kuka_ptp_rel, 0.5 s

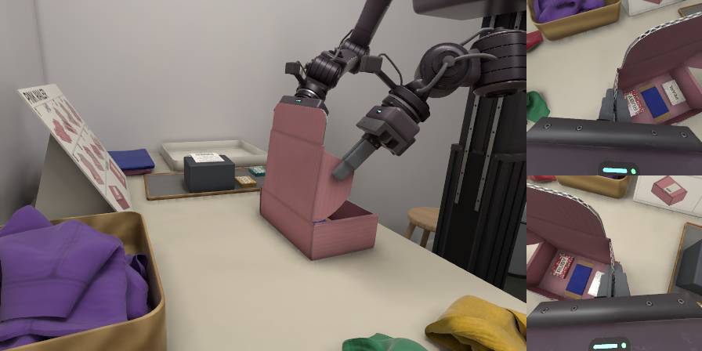R joints 0 33 -42 105 -4 -46 34, 472 -82 154, 60 24 -76, 41 -91 3, 3. L joints -14 23 -17 107 -17 -43 20, 474 142 155, 60 -24 -76, -41 -91 -4, 2. Torso joints 917. Base. Camera 793 573 290, -38 -88 -27, -92 39 4

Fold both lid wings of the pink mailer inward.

R: PTP_REL {A1 1.75, A2 -7.37, A3 -14.43, A4 -4.03, A5 38.41, A6 -3.28, A7 -9.33}
R: GRIP(0.0)
L: PTP_REL {A1 -1.96, A2 -5.20, A3 -12.93, A4 -0.72, A5 36.57, A6 1.51, A7 -9.09}
L: GRIP(1.8)
